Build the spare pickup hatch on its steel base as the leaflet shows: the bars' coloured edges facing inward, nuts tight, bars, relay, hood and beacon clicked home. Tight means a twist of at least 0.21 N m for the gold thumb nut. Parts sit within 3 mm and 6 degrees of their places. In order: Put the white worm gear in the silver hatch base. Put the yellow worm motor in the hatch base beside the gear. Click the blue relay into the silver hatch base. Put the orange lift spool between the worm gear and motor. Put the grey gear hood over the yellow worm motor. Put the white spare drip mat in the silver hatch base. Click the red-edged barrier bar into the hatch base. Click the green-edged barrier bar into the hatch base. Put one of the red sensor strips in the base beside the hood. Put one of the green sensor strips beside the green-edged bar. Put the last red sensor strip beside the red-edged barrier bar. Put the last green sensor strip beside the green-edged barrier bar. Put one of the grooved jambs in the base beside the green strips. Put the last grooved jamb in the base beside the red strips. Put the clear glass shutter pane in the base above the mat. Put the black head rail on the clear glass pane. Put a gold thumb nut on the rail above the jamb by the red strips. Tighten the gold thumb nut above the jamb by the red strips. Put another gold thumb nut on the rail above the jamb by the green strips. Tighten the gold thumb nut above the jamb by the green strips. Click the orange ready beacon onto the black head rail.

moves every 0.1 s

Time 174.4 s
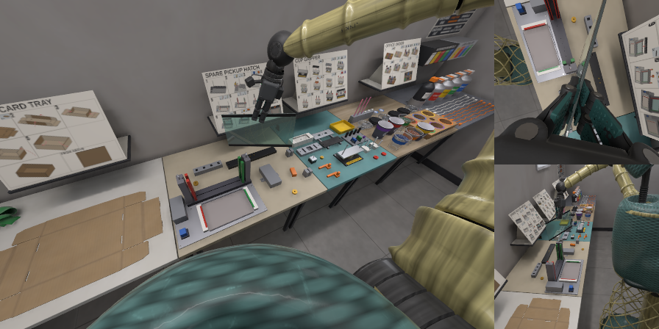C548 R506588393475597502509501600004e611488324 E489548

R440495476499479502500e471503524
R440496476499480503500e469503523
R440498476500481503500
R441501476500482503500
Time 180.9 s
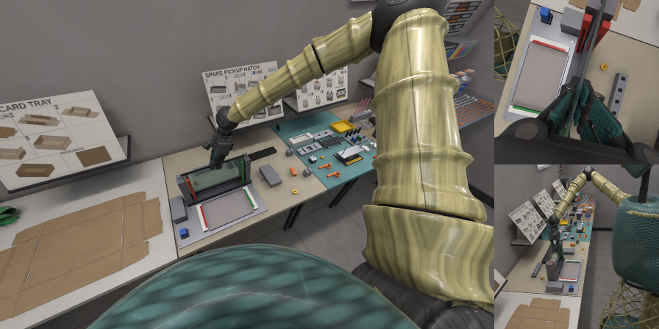C548 R463639374469594485458501591004e573513359 E489548

R500513499
R501509499
R500507499
R500503499
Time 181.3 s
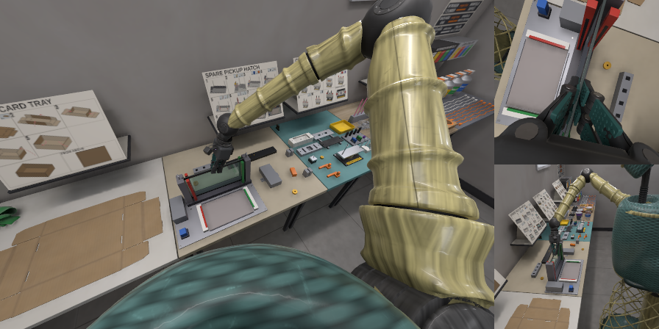C548 R462644374469594485458501591004e571515361 E489548

hold
hold
hold
hold
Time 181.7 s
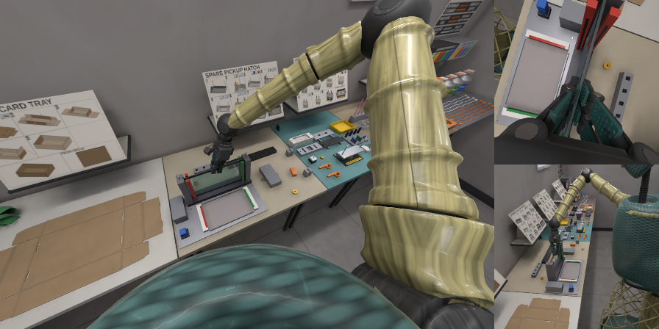C548 R463644374469594485458500591004e572515361 E489548

hold
R500498500
hold
hold
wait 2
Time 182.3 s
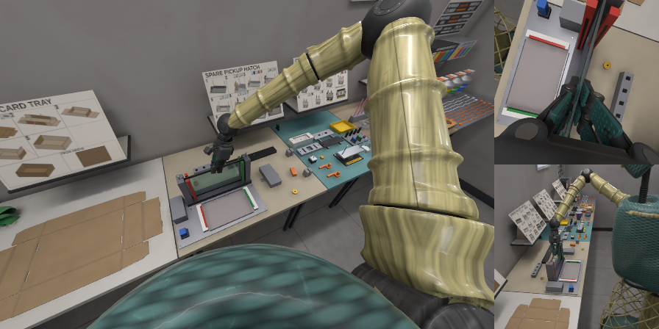C548 R463644374469594485458501591004e572515361 E489548

R500500499500500500512
hold
hold
hold
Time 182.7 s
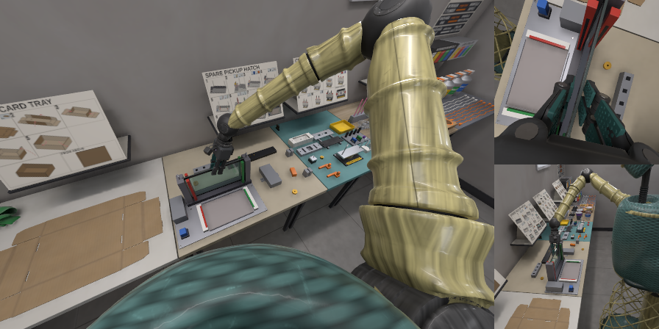C548 R463644374469594485458501591018e572516361 E489548

R499493500
R500481500
R504468505500500499500
R510459513501500498500e516481486
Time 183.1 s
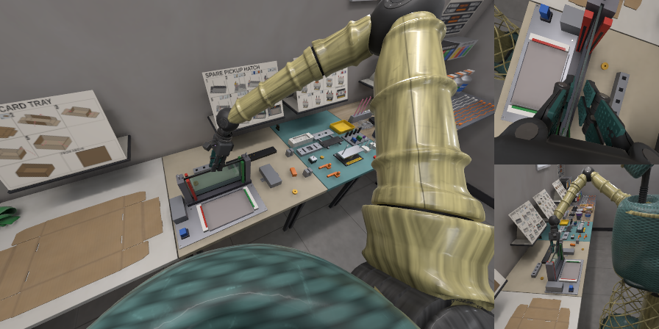C548 R463636375469594485458501591018e576512359 E489548

R520465527502500496500
R529480542502500495500
R536495552502500495540
R539504556503500494540e511509502
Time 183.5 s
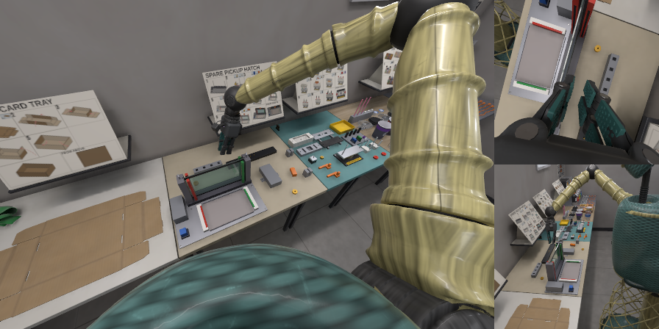C548 R475626391475596488458500591024e584511356 E489548

R539510554503500493540e504509504
R537515552504500493519e500512507
R535524550504500493500e496515509
R534531549504499493500
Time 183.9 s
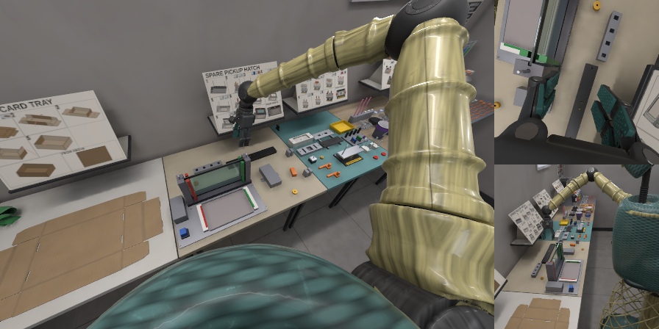C548 R492633415484598492458500591066e585516358 E489548

R531541544504499493500
R526549537504500493500
R520557528504500493500
R513562519504500494500e477530517
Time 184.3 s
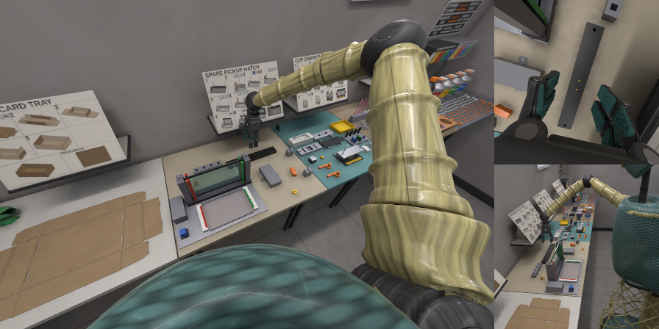C548 R503650430493600496457501590066e580529365 E489548

R508558511503500495500e477526514
R504547505503500496500
R502530502
R499513499
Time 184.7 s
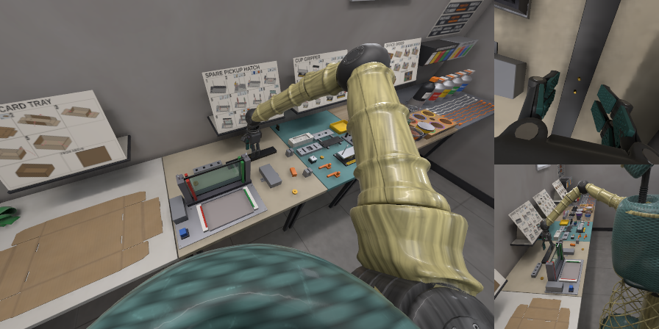C548 R506673434500600499457500590066e573539370 E489548

hold
hold
hold
R500509499
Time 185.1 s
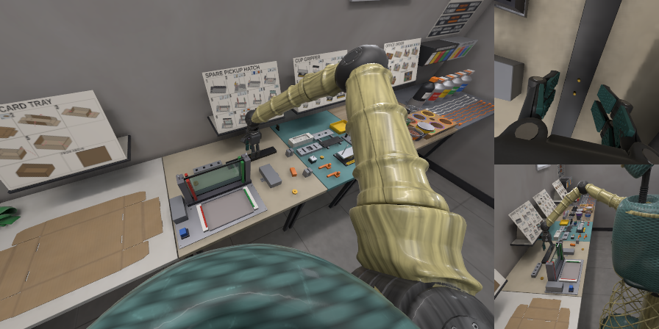C548 R506674434500600500457500590066e572539370 E489548

R500516499
R499518499
R499514500
R500513499
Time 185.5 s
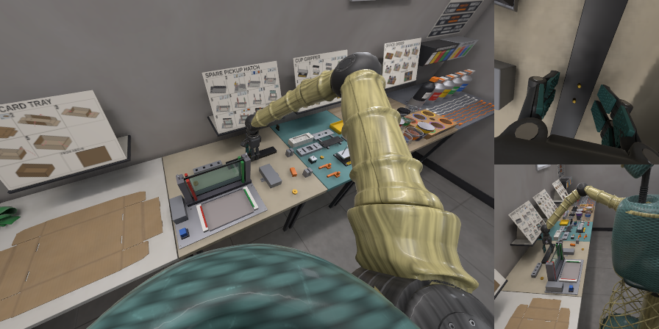C548 R506680434500600500457500590066e571544371 E489548

R500511500
R499507500
hold
hold
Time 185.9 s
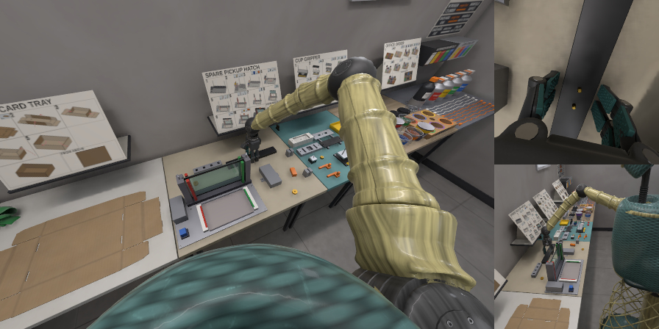C548 R506684434500600500457500590066e570546372 E489548

R500499499500500500472
hold
hold
hold
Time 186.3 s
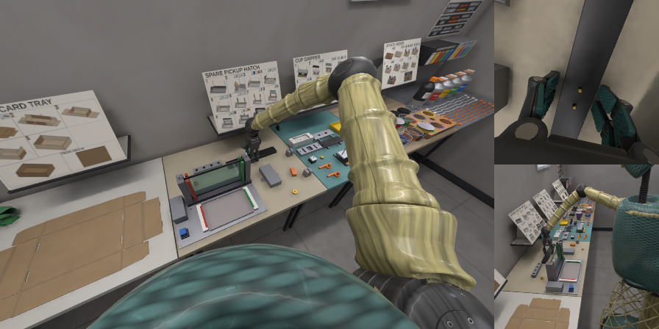C548 R506684434500600500457500590066e571546372 E489548

hold
hold
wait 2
R500499500
R500492500
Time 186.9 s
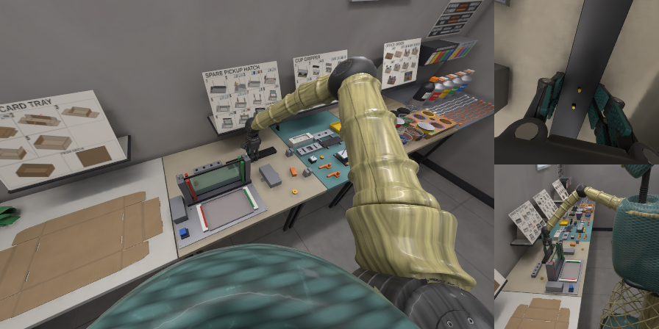C548 R506684434500600500457500590050e571546372 E489548

R500485500e500488497
R499481500
R499481499
R500488499
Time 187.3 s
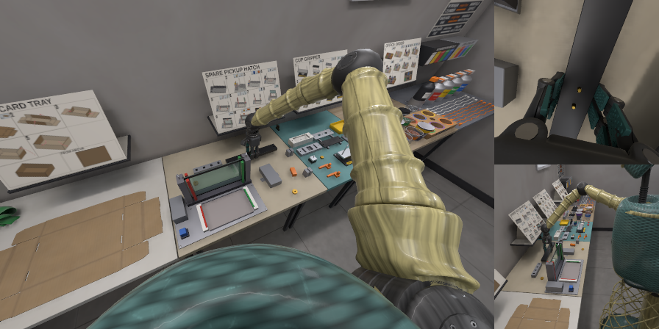C548 R506677434500600500457500590050e571541371 E489548

hold
hold
hold
R499482499
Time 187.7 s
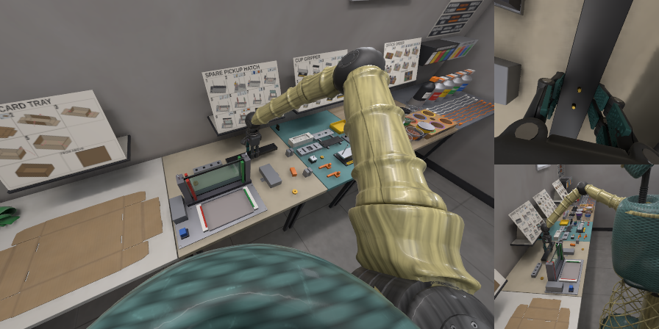C548 R506677434500600500457500590050e572541370 E489548

R498464498
R496448495
R493442489e506462486
R487440484
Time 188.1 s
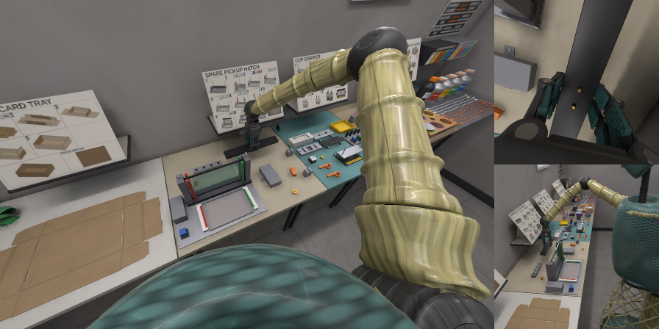C548 R505657432499600500457499590050e575528366 E489548

R483443478
R479447472
R475453466e493463482
R471461461e488465483
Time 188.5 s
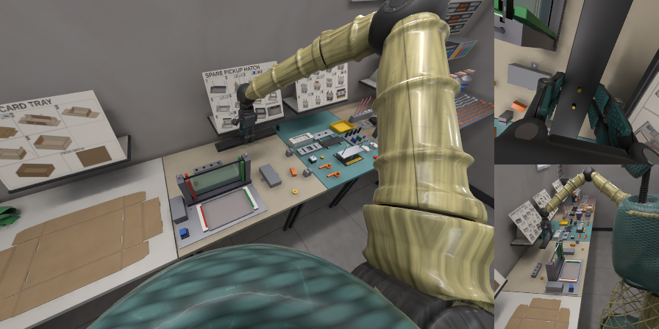C548 R496635420499600501457499590050e575511358 E489548

R467467456
R464473453500501499500
R464480451
R463486450499500500500
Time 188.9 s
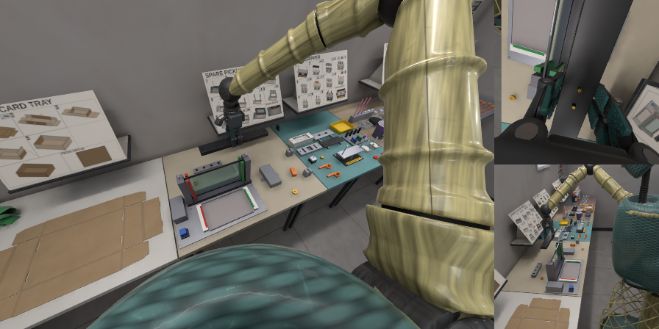C548 R481623400500600501458499591050e568498351 E489548

R463490450e474481489
R463494450e470482489
R465499452e469486491
R474508464
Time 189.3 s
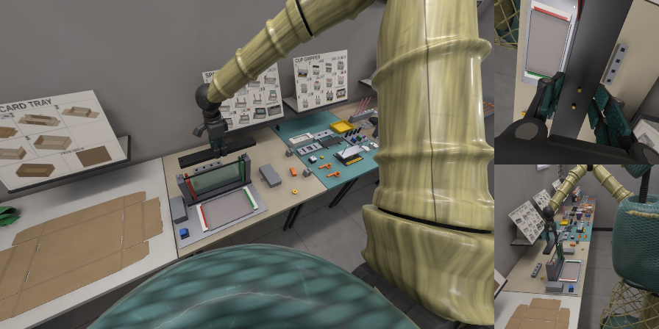C548 R465620379500600501458499591050e555490346 E489548

R484515478
R493512491
hold
hold
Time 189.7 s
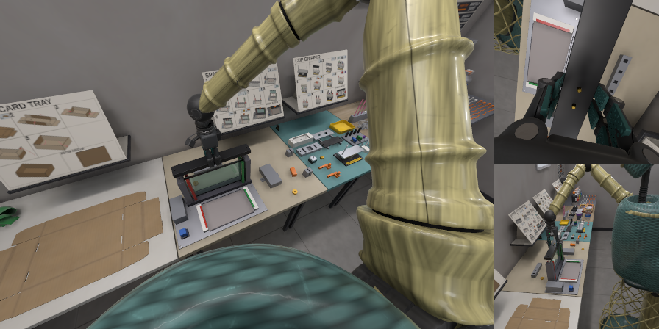C548 R461625373500600500458500591050e550491347 E489548

hold
hold
R500502499
R500504499
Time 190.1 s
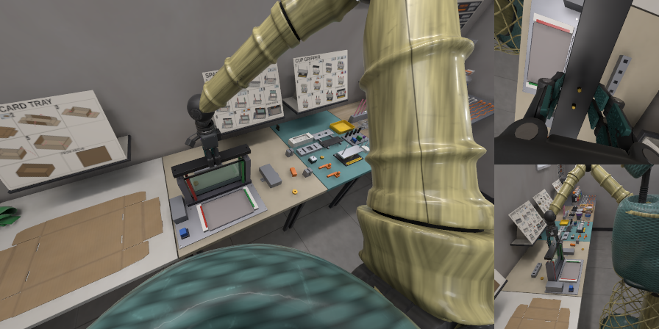C548 R461625373500600500458500591050e550491347 E489548

R500504499
R499504499
R499504500
R500504500
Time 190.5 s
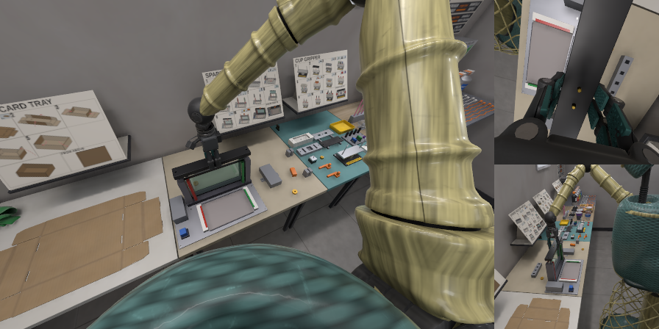C548 R461628373500600500458500591050e549492348 E489548

R500504500
R500504499
R499504499
R500504499
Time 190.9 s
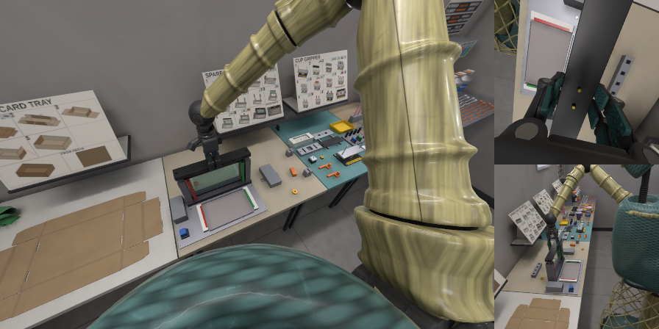C548 R461630373500600500458500591050e548493349 E489548

R500504499
R500504499
R500504499
R500505499
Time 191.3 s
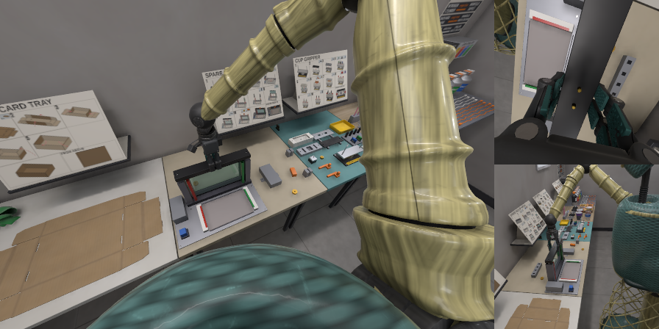C548 R461632373500600500458500591050e547494349 E489548

R500504499e495501500
R500504499
R500504499
R500504499
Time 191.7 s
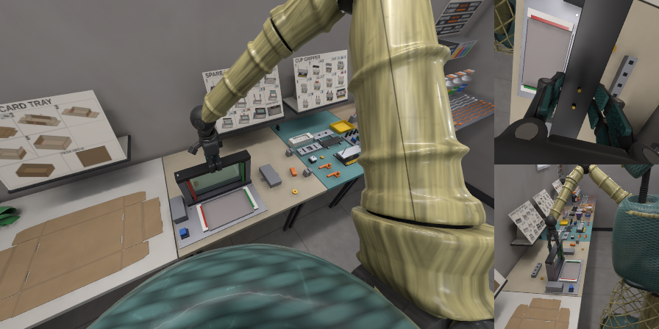C548 R461634373500600500458500591050e546495350 E489548

R500504499
R500503499
R500498499
hold
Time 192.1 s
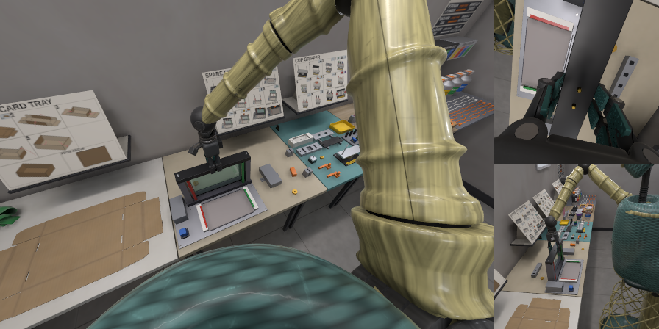C548 R461635373500600500458500591050e546495350 E489548

hold
hold
hold
hold
R500500499500500500510
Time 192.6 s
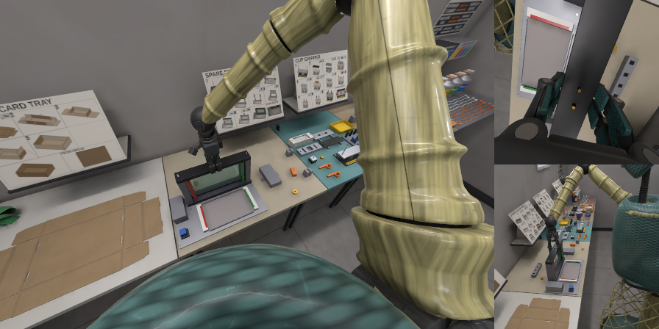C548 R461635373500600500458500591050e546495350 E489548

R500500499500500500508
hold
hold
R499493500500501500500
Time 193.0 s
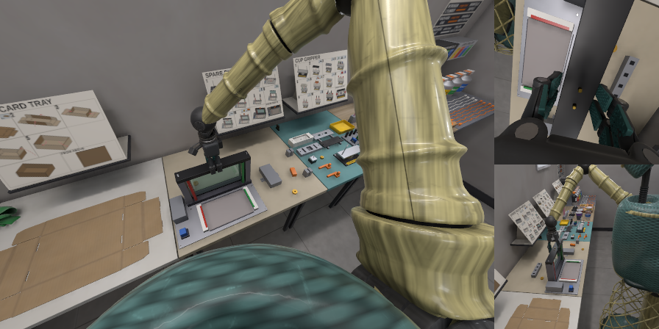C548 R461635373500600500458500591058e546495350 E489548

R498480501500502500500
R486473504500508499486
R464478511500520500500e470493492
R445489518500530500500e448500494
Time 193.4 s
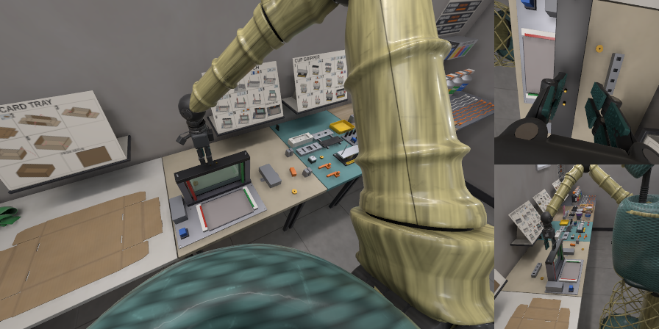C548 R450625377500600500479500598044e541492347 E489548

R436501520500536499500e437508495
R442516518500536500500e435516497
R457536514501533501500e446527505
R474552509501524501500e464538515
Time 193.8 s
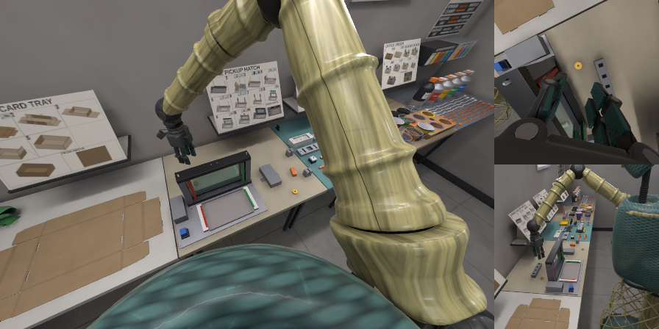C548 R428635384501600500529500596044e515499347 E489548

R489564504501512501500
R498567502501503501500
R501568499e479539514
R501561498e480536511
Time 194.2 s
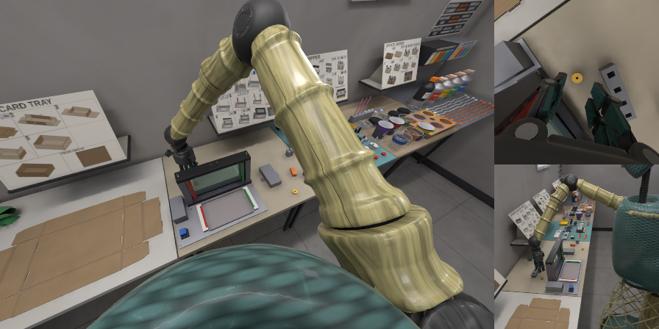C548 R426665384501600500535500594044e504518354 E489548

R501548500e485530508
R502532500e490520504
R502514500
R501503499
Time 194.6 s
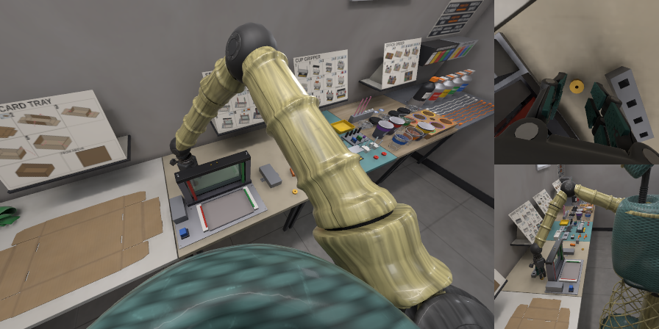C548 R427676384500600500535500594044e500527356 E489548

hold
hold
hold
hold
R501500500
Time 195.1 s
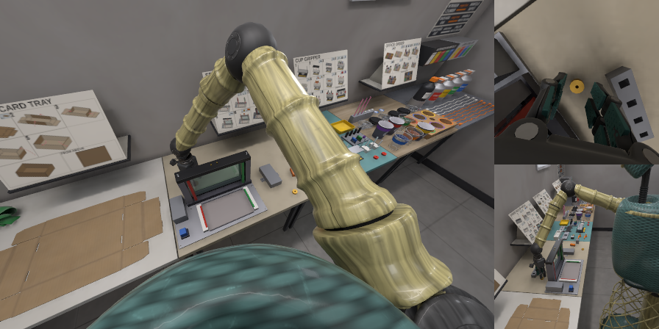C548 R427676384500600500535500594044e500527356 E489548

hold
hold
hold
R500508500
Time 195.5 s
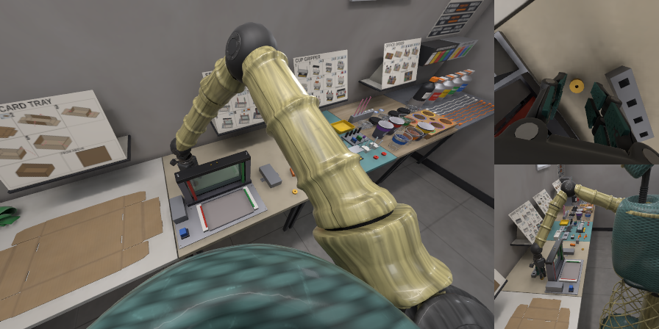C548 R427676384500600500535500594044e500527356 E489548

R500516500
R500518500
R499515500
R500509499e503510505
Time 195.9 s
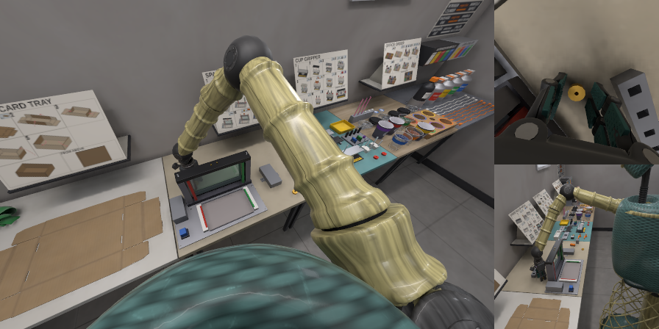C548 R427683384500600500535500594044e498533358 E489548

Re505505504
R500500500
R500500500500500500472
hold
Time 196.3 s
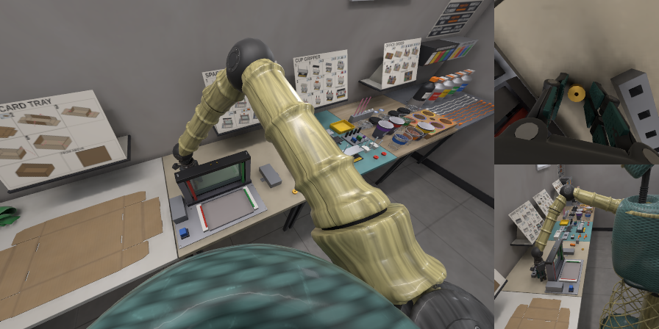C548 R427684384500600500535500594030e499534359 E489548

hold
hold
R500498500
R499492500
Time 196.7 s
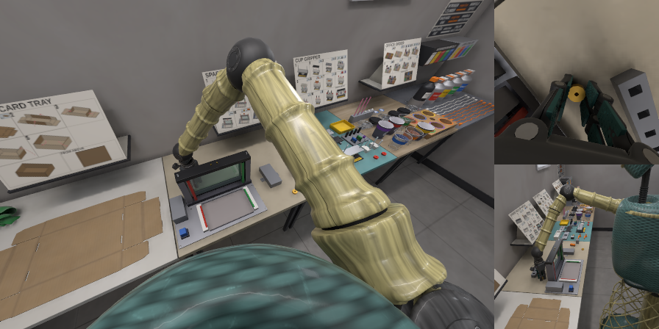C548 R427683384500600500535500594025e499534359 E489548

R500486500
R501483500e506487498
R500484500e503488497
R500490500e502493498
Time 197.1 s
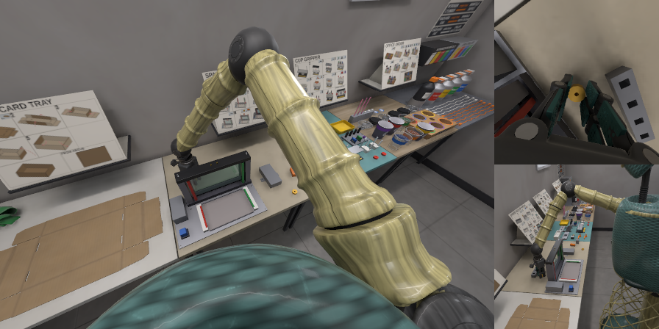C548 R427677385500600500535500594025e501529358 E489548

Re501499500
hold
hold
R500482499
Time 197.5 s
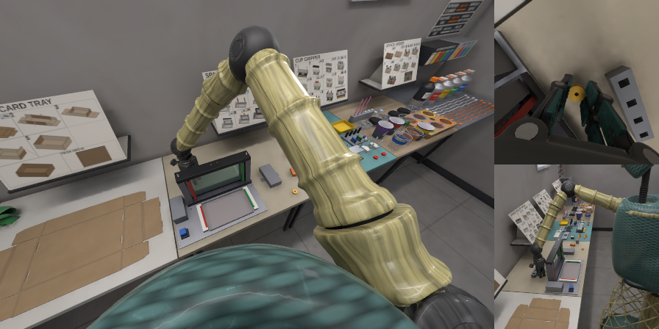C548 R427676384500600500535500594025e502529358 E489548

R499462499e512474494
R500445500e517465491
R501438500e521462489
R500434501e523462487
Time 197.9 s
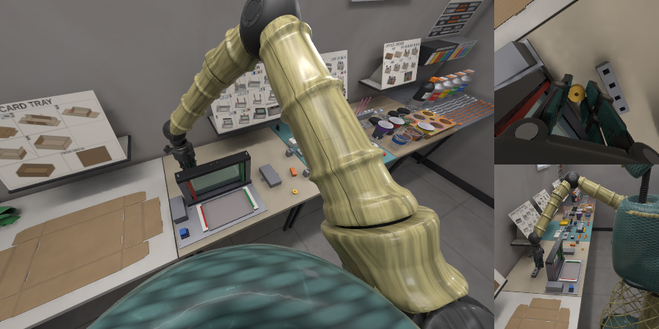C548 R427655385500600501535499594025e508514354 E489548

R500435497499501500500e521463485
R500439486499511500500e514459478
R500447470499521499500e507457471
R501466452499527499500e504463472
